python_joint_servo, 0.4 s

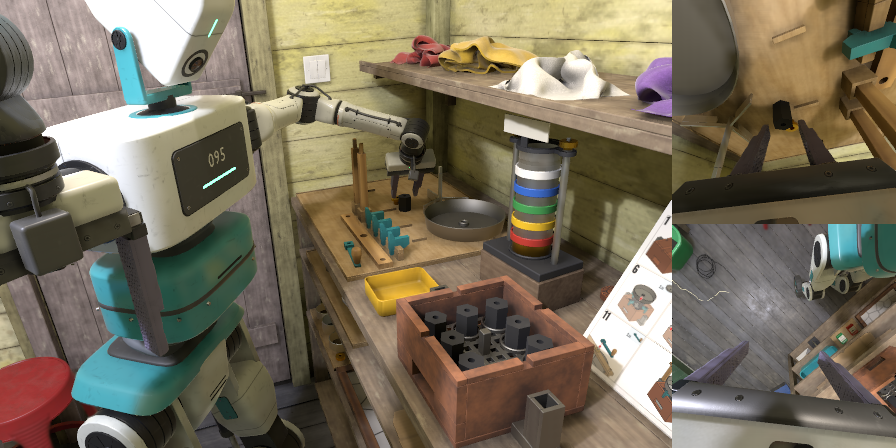R joints 43 112 -9 125 -55 107 -129, 240 -400 1137, 0 0 -100, 34 94 0, 128. L joints 95 89 -110 90 57 -90 117, 307 710 907, -22 55 -81, -93 -37 0, 53. Torso joints 375. Base. Camera 557 -632 1403, -30 87 -40, 95 30 -7
right.servo_j([0.742, 1.950, -0.161, 2.185, -0.961, 1.874, -2.259])
right.gripper.move(0.128)
left.servo_j([1.655, 1.556, -1.921, 1.563, 0.999, -1.573, 2.038])
left.gripper.move(0.053)
torso.move(0.375)
base.move(0.000, 0.000, 0.000)

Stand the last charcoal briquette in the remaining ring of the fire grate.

left.servo_j([1.633, 1.547, -1.934, 1.555, 1.002, -1.542, 2.058])
